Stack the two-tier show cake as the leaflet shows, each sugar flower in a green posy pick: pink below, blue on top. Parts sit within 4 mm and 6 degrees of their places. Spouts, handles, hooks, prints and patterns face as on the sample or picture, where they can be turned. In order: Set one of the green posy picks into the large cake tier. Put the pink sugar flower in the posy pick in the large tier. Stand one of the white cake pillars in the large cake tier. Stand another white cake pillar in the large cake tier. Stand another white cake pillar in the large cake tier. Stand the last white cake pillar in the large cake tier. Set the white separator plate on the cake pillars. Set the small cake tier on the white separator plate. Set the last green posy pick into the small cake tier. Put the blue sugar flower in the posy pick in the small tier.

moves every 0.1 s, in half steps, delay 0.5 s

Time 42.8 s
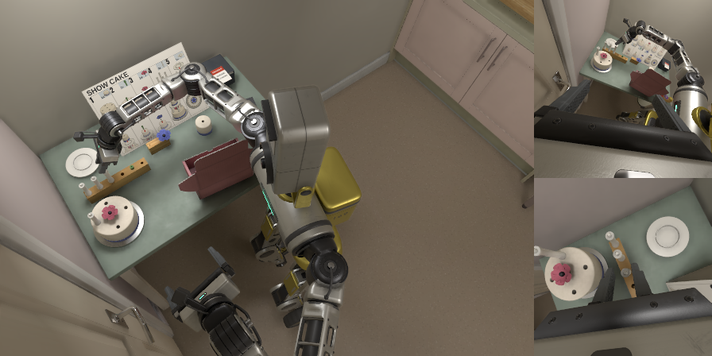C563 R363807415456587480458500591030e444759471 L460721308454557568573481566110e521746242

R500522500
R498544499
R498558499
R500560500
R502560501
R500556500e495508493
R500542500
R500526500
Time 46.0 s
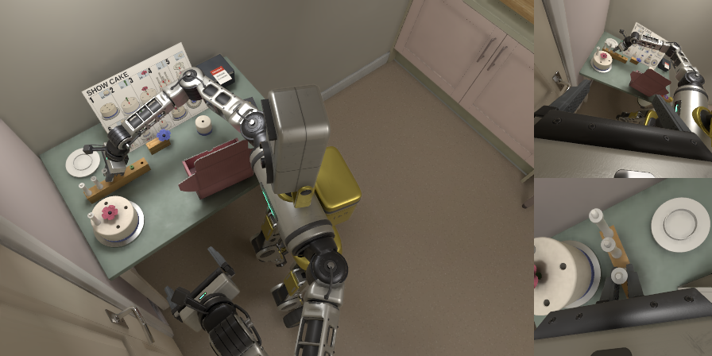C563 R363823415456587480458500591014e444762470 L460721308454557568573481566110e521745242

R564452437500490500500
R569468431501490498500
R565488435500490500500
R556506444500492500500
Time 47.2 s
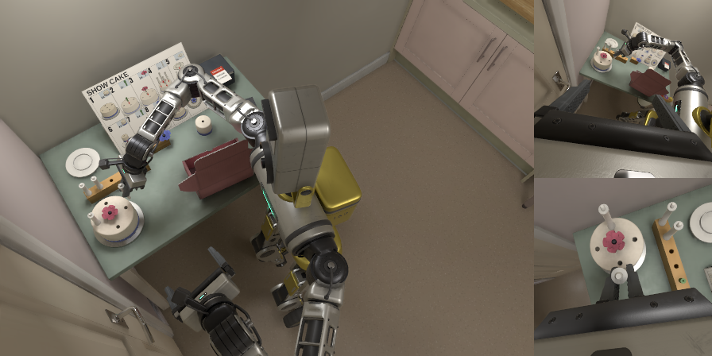C563 R387805391458587474447500585014e443759469 L460721308454557568573481566110e521745242

hold
R490504490
R482510479e480502478
R479512475
R482510479
R491512488
R496516495
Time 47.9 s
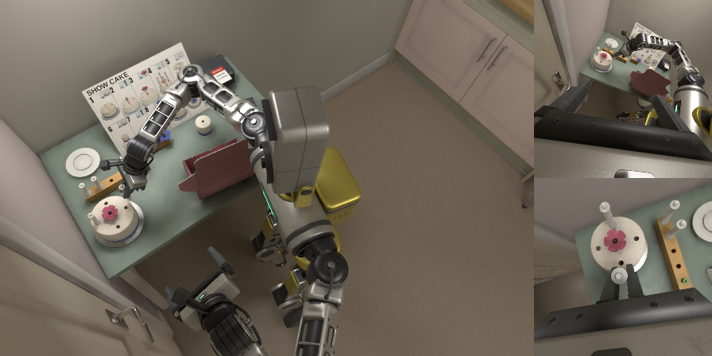C563 R386806390458587474447500585014e442760468 L460721308454557568573481566110e521745242

R498516499
R500516500
R500522500
R500530500
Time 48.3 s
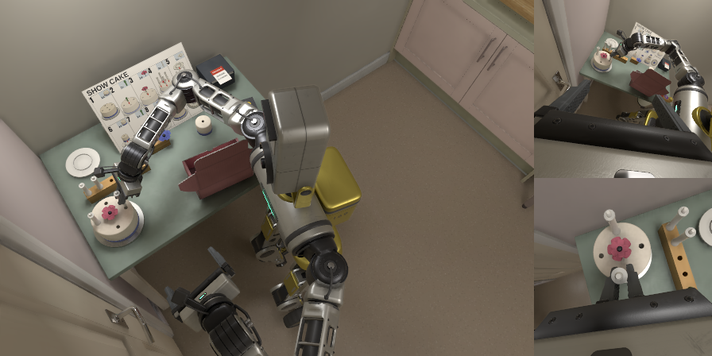C563 R383809386459587474447500585014e438761464 L460721308454557568573481566110e521745242

R500542500
R499548502
R499542502502500496500
R502532501
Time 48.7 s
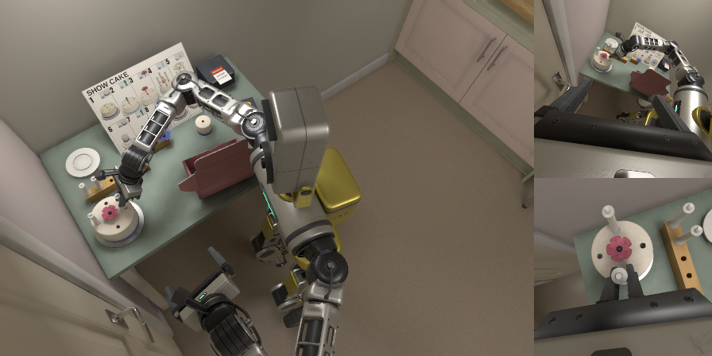C563 R383811385458587474447500585014e439762464 L460721308454557568573481566110e521745242

R502524501
hold
hold
R500508500
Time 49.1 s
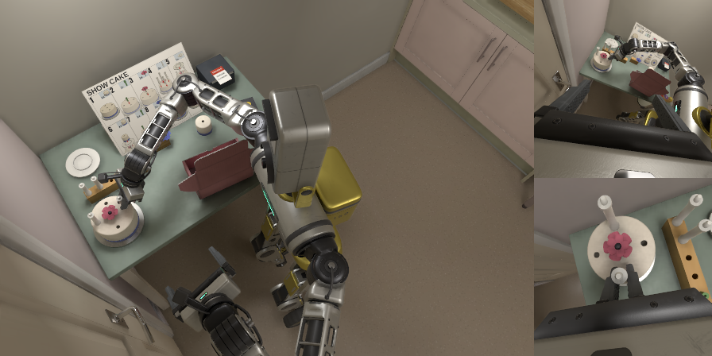C563 R383817385458587474447500585014e439764464 L460721308454557568573481566110e521746242

R500502500501500498516
R500500500
hold
hold
hold
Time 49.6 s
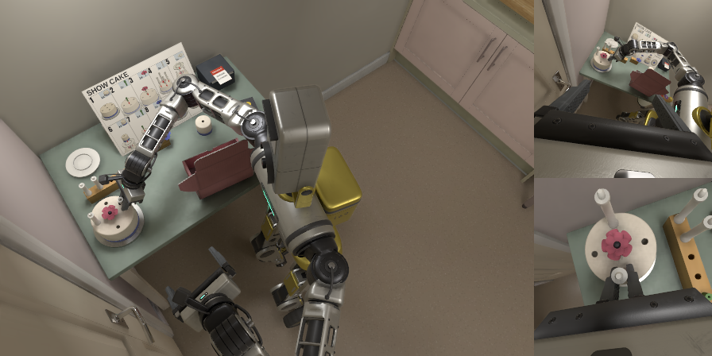C563 R383818385458587474447500585014e439764463 L460721308454557568573481566110e521746242

hold
R500496500
R500480500
R500462500
